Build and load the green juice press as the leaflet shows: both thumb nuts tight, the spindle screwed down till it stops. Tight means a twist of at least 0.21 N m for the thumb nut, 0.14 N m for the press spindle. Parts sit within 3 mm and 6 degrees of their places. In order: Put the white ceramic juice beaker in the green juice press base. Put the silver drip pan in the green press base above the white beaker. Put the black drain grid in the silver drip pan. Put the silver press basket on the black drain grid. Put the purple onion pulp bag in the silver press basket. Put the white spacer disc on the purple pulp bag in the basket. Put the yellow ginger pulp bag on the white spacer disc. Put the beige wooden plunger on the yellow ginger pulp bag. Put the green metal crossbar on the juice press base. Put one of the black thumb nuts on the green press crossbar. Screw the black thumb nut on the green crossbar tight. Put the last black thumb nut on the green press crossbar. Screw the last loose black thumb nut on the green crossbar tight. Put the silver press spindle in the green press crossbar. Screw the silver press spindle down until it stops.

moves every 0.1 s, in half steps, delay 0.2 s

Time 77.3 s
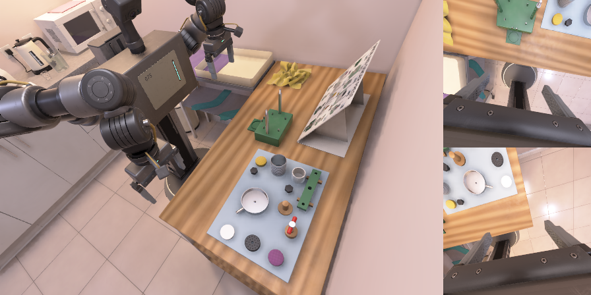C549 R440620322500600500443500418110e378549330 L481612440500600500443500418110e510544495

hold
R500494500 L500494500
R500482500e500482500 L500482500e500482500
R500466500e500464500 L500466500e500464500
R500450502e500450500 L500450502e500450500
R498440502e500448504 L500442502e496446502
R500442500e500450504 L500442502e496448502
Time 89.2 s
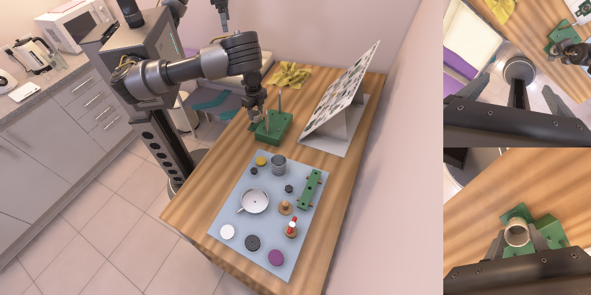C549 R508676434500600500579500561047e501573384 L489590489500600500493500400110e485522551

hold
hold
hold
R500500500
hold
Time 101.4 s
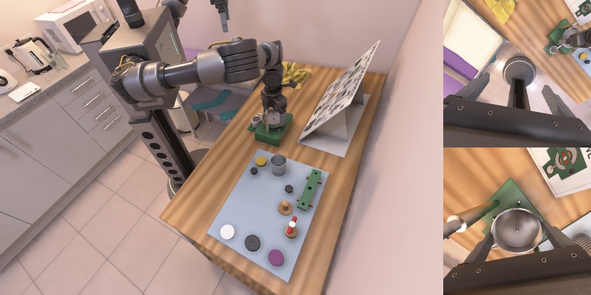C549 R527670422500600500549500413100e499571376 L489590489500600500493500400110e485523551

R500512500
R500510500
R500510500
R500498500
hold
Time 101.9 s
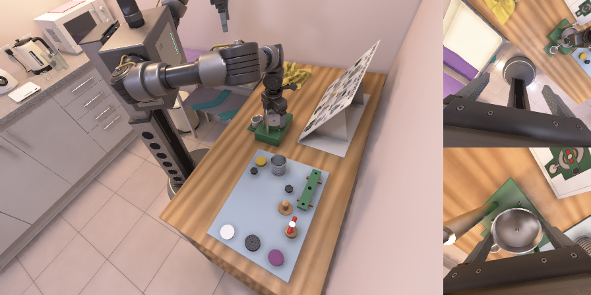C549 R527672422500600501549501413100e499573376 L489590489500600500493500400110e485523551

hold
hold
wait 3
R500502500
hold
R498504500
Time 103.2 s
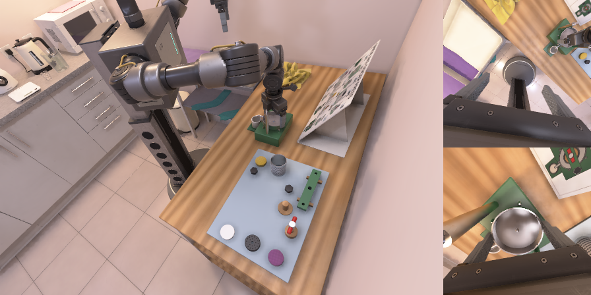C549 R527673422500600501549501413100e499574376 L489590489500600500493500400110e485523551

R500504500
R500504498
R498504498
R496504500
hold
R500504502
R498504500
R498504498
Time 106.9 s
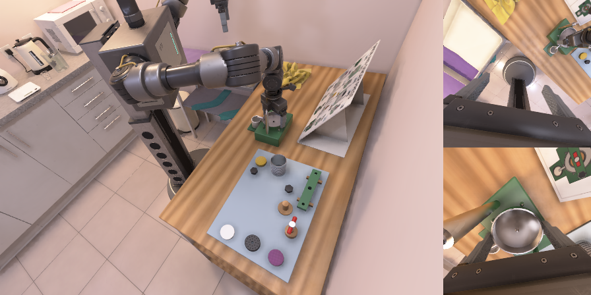C549 R527674423501600500555500416100e500575377 L489590489500600500493500400110e485523551

hold
R502504500
R502504502
R502504502
R502504500
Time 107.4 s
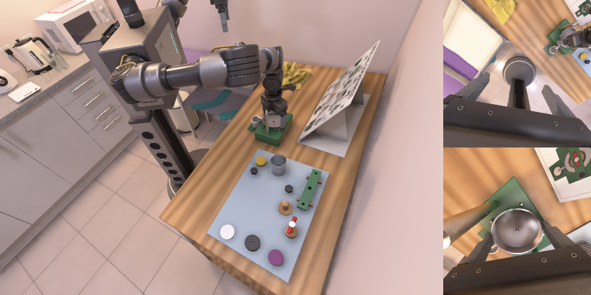C549 R527674422501600500555499416100e500575377 L489590489500600500493500400110e485523551

R504504500
hold
R506504501
R506504499
R506504497
R507504495
hold
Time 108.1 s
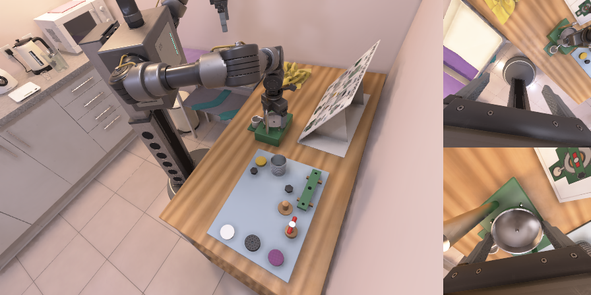C549 R528674422500600500555500416100e500575377 L489590489500600500493500400110e485523551

R507504495
R507504493
R503504494500500500500
R501504494
R500504496
R498500498
R498498498
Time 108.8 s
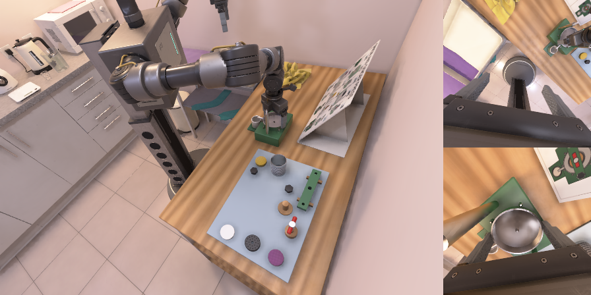C549 R528674422500600500555500417100e500575376 L489590489500600500493500400110e485523551

R496496500
R498498502
R498502502
R500504502
R500504500
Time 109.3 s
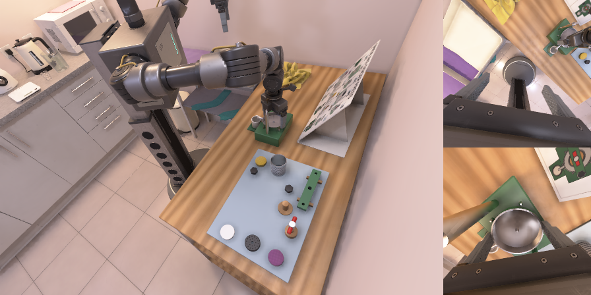C549 R527674422500600500555500416100e500575376 L489590489500600500493500400110e485523551

R500504500500500502500
R500506500
hold
hold
R498504500
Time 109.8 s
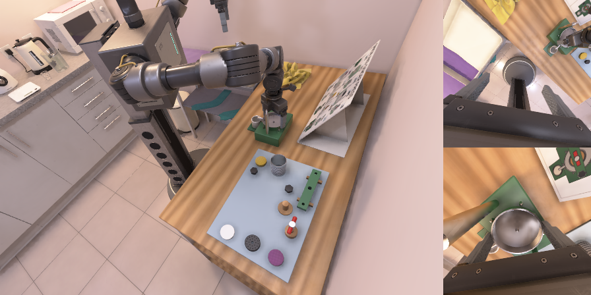C549 R527674422500600499555499416100e500575377 L489590489500600500493500400110e485523551

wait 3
R496504498
R494504497
R492504499
hold
R490504499
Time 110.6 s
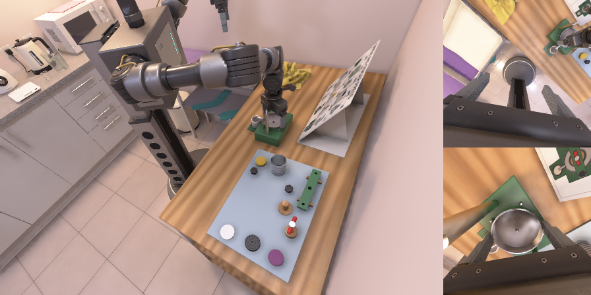C549 R527674422500600499555499416100e500575377 L489590489500600500493500400110e485523551

R488504499
R486504501
R490504501
R494504501500500502500
R498504500500500500500
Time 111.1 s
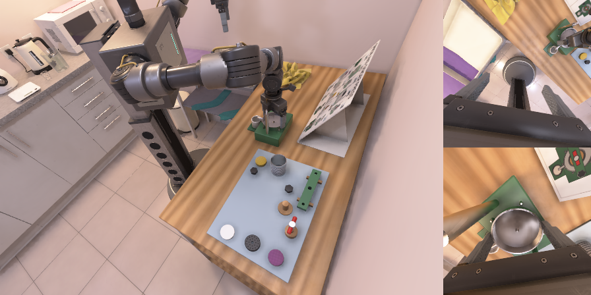C549 R527674422501600500555499416100e500575376 L490590489500600500493500400110e485523551

R500502500
R504498500
R504496500
R504498500
R502502500
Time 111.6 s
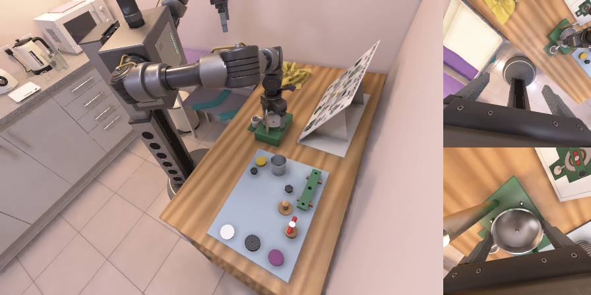C549 R527674422501600500555499416100e500575376 L489590489500600500493500400110e485523551

R500504500
R500506500
hold
R500504504
R503504510
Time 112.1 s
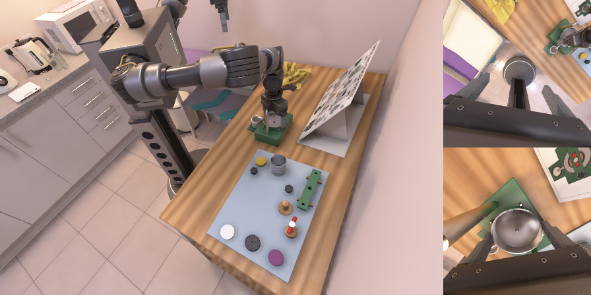C549 R528674422500600500555499416100e500575377 L489590489500600500493500400110e485523551

R503504512
R505504510
R507502511
R505500507
R504498504
R502496502
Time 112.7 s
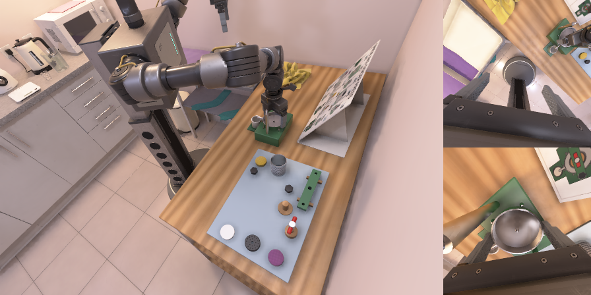C549 R528674423500600499555499416100e500575378 L489590489500600500493500400110e485523551

R500498500
R500500498
R500502498
R500504500
R500506500
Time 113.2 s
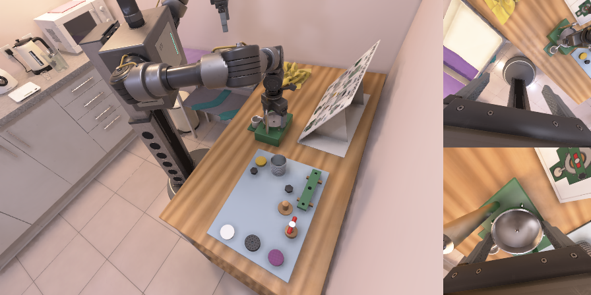C549 R528674423500600500555499416100e500575377 L489590489500600500493500400110e485523551

hold
R500504500
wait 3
R502504498
R504504498
R506504499
R506504497
R508504495
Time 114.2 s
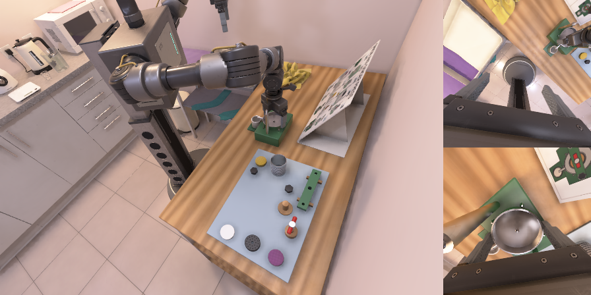C549 R528674423500600499555499416100e500576377 L489590489500600500493500400110e485523551

R511504493
R513504493
hold
R508504495
R502504498
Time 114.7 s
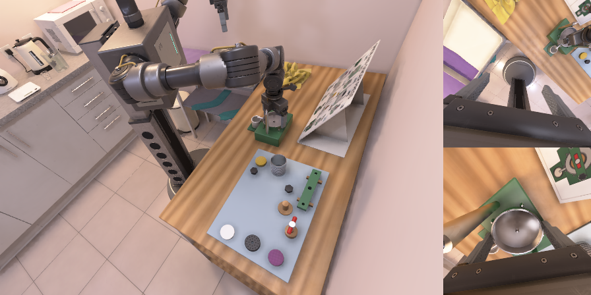C549 R528674422500600500556500417100e500576377 L488590489500600500493500400110e485523551

R500504500
R498504500
R502504498
hold
hold
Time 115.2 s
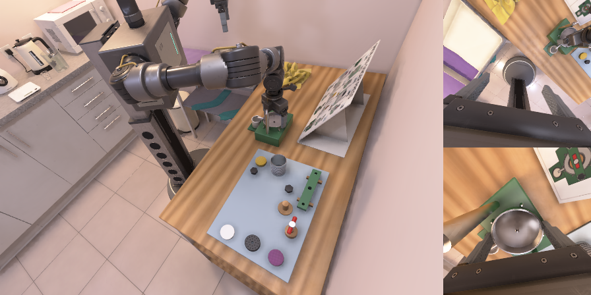C549 R528674422500600500555500416100e500576377 L489590489500600500493500400110e485523551

R502502498
R500504498
hold
hold
R498504500
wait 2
R500504498
R500504496
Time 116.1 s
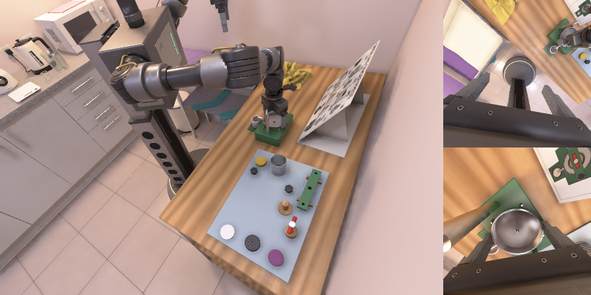C549 R528674422501600500555499416100e500576377 L489590489500600500493500400110e485523551

R499504494
hold
R499504494
R499504492
hold
R497504490
R495504488
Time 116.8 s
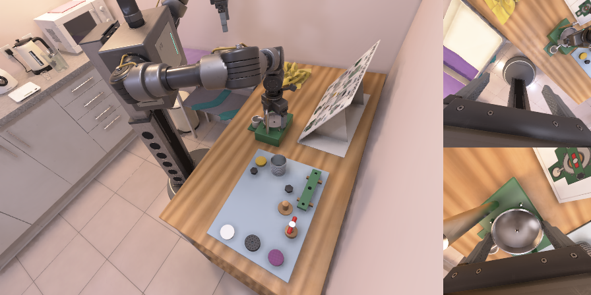C549 R528674422501600500555500416100e500576376 L489590489500600500493500400110e485523551

R495504486
hold
R497506488
R497506492
R498506496
R498506498
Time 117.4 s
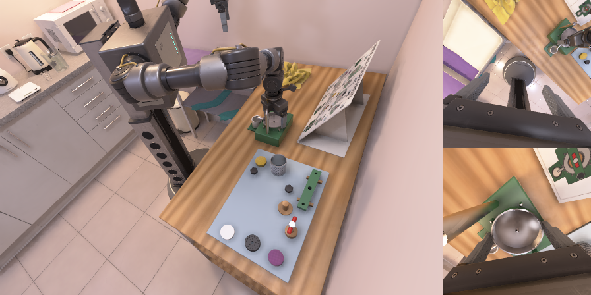C549 R528674422501600501555500416100e499576375 L489590489500600500493500400110e485523551

R500504500
R500504502
R500506502
hold
R500504502
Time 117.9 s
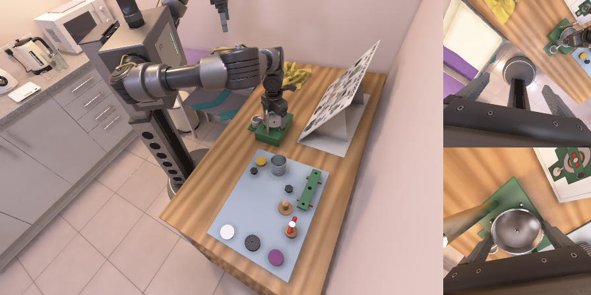C549 R528674422501600500555500416100e500576376 L489590489500600500493500400110e485523551

hold
hold
R496504500
hold
R494504499
R494504499
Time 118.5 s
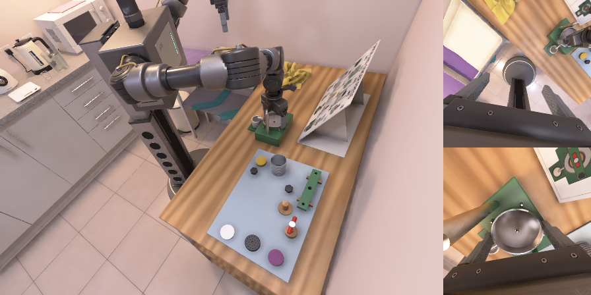C549 R528674422501600500555500416099e500576376 L489590489500600500493500400110e485523551

R492504497
R492504499
hold
R488504501
hold
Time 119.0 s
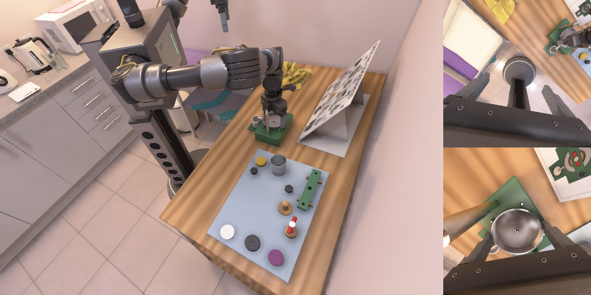C549 R527674422501600500554500416099e500576375 L489590489500600500493500400110e485523551

R490504501
R492504501500500504500
R494504501
hold
hold
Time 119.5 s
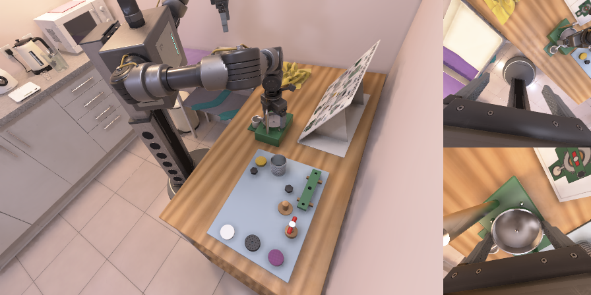C549 R527674422501600500554500416100e500576376 L489590489500600500493500400110e485523551

hold
R500498500500500500500
hold
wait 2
R500500500500500500514
hold
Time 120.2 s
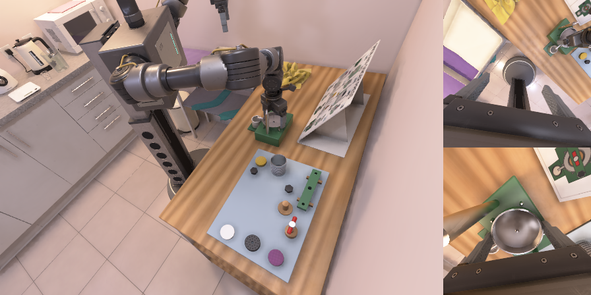C549 R527674422501600500554500416099e500576376 L489590489500600500493500400110e485523551

hold
R498500500
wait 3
R498480502
R494458501
R496424502
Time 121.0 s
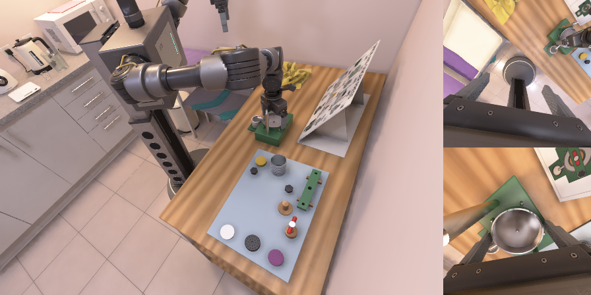C549 R527674422501600500554500416110e500575375 L489590489500600500493500400110e485523551

R496402502498500502500
R500384500e482418498
R498384498e476414498
R494392475e466408481
R484410450500500500494e457422460
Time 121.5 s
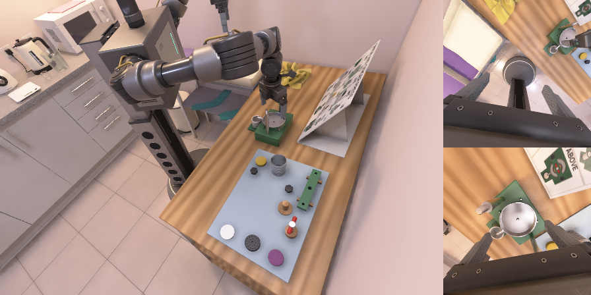C549 R526653422501600499554499416110e496559374 L489590489500600500493500400110e485523551

R475446418e454450430
R469482397500500502490e456484412
R468508387e456504404
R468520387500498502495e452512403
R466528389e450518407
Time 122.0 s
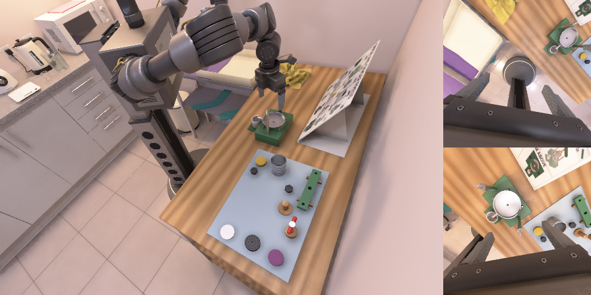C549 R521638406501600499554499416100e485549357 L489590489500600500493500400110e485523551

R466528389500498502497e447520413
R466528389
R466530389500500500496
R467534391500500500500
R467536391500498500496
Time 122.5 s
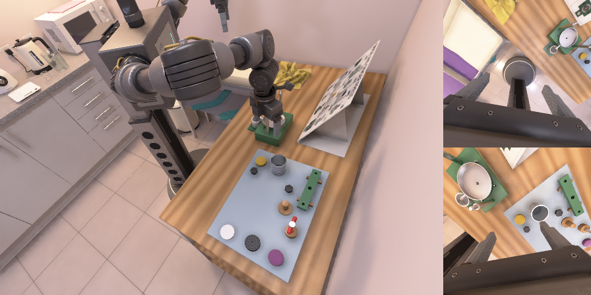C549 R513645378500600500555500417088e472555336 L489590489500600500493500400110e485523551

R467538393e437526440
R467538395498500500496e438528446
R467540395498500500500e440532451
R467542395498498500496e442536455
R467544393e441538459
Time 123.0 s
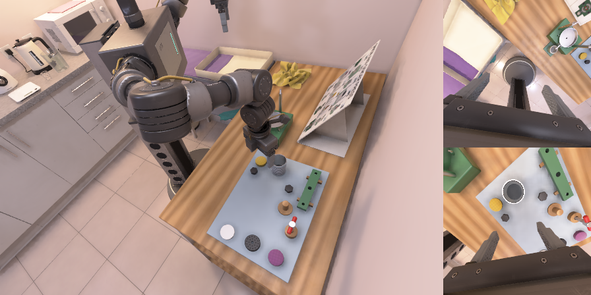C549 R505654352500600500556500417080e456563320 L489590489500600500493500400110e485523551

R469544395500500500496e441548461
R469544395500500500500
R469546395500500500497
R469546397498498500500e458540478
R469548397498498500496e460542480
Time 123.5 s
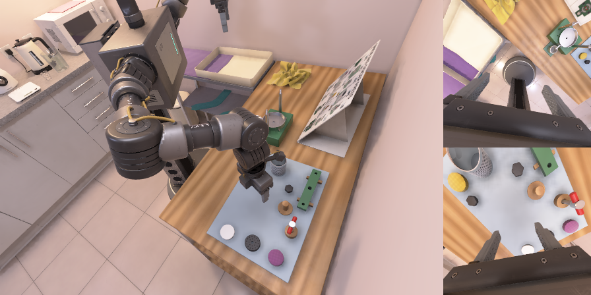C549 R497665326500600500557500418069e442573311 L489590489500600500493500400110e485523551

R470546403e467542485
R474542411e477534490
R480532432
R488520457
R492510477
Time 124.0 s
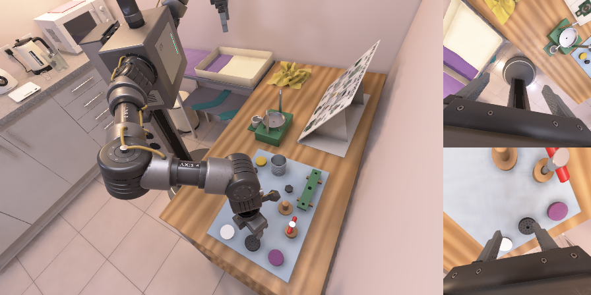C549 R490676302499600500558500418065e435582308 L489590489500600500493500400110e485522551

R497504490
hold
R500500498
hold
hold
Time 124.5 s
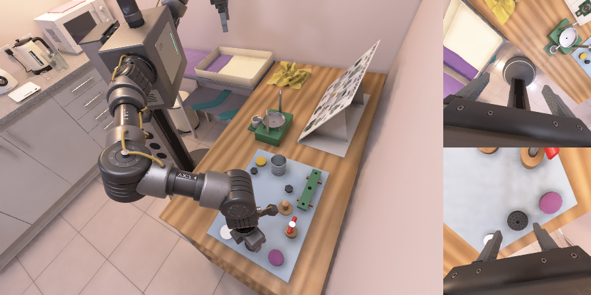C549 R488678297500600499558500418065e435582308 L489590489500600500493500400110e485522551

hold
R506520503
R510540503e520522506
R508548501e518532504
R504540500
R502526500
R500514502
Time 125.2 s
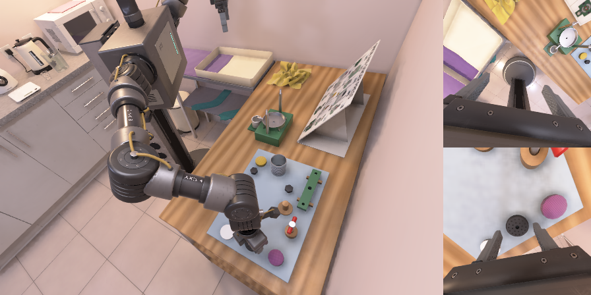C549 R490685297499600499558500418065e438587309 L489590489500600500493500400110e485523551

hold
hold
hold
R500500500500500500480
hold
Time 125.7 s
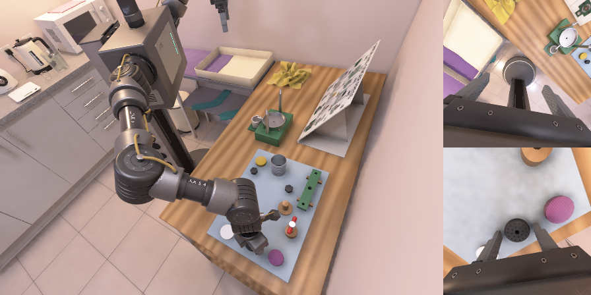C549 R490688298500600499558500418065e438588309 L489590489500600500493500400110e485523551

hold
hold
hold
R500500500500500500493
R500498500500500500504
hold
hold
R500500500
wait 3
R503480510
R508460525
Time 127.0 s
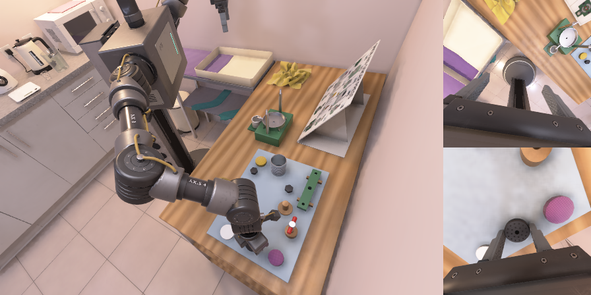C549 R490688297500600499558500418051e438588309 L489590489500600500493500400110e485523551

R515444554
R523440580
R527444599
R531448605e533472513
R533452609
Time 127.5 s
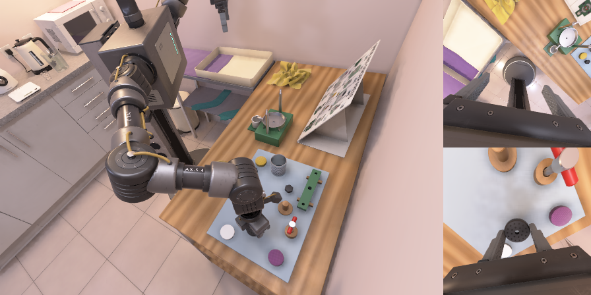C549 R494676311500600499557499418051e438584309 L489590489500600500493500400110e485522551

R533454609
R532454611e556466527
R532454611e561456533
R531454609e563446540
R531454609e566452546
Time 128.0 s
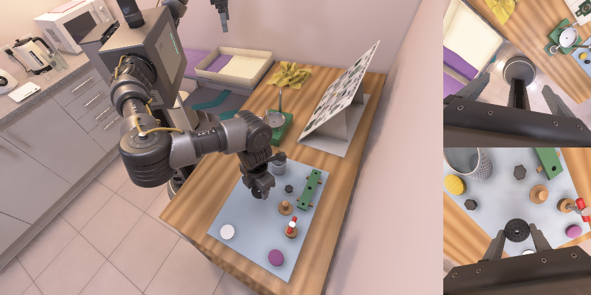C549 R502664338500600499557499418051e451575315 L489590489500600500493500400110e485523551

R533454607e566454550
R533454609e565448558
R533454609e565448564
R533454609e562454568
R531454609e560466570
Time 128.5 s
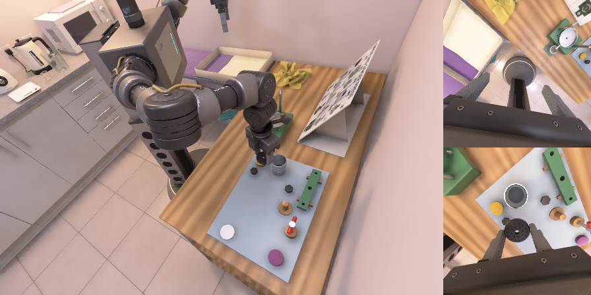C549 R510653365500600499557499418051e467563328 L489590489500600500493500400110e485523551

R531454609e556462575
R533454607e551448585
R533454609e546446590
R533454609e542458590
R531458609e538470590
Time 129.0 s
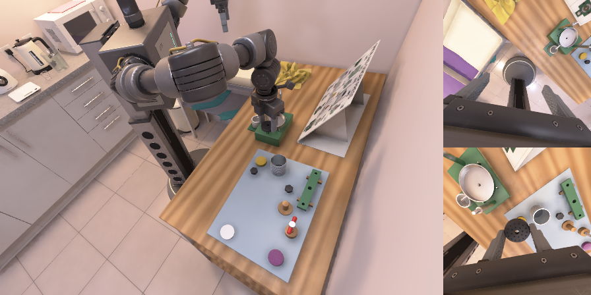C549 R518642391500600499557500418051e481552348 L489590489500600500493500400110e485522551

R534464611e538478594
R533482607e538490594
R526522593e539516580
R518566568e539544558
R511600535e535566531
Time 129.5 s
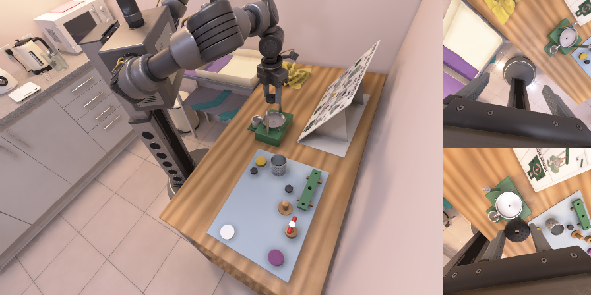C549 R526637418499600499558500418051e491548371 L489590489500600500493500400110e485522551

R505614512
R500616498502500498500
R498608498
R500582498
R500554500
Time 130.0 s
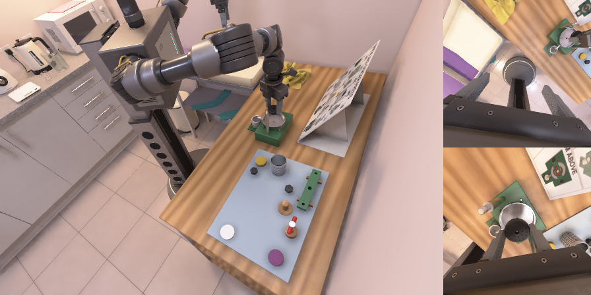C549 R527663422500600500558500418051e498566375 L489590489500600500493500400110e485523551

R500528500
R498514500
R498506500
hold
hold
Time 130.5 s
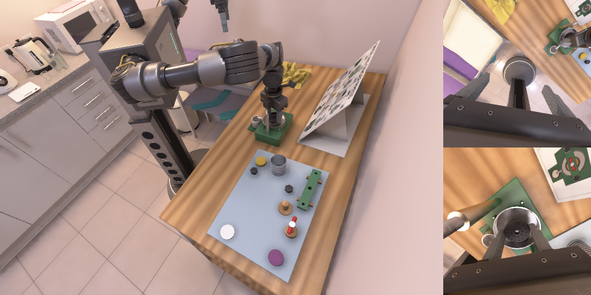C549 R527671422500600500558500418051e499572376 L489590489500600500493500400110e485523551

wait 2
R500502500
R500506500
R498508500
R498510500
R498510498
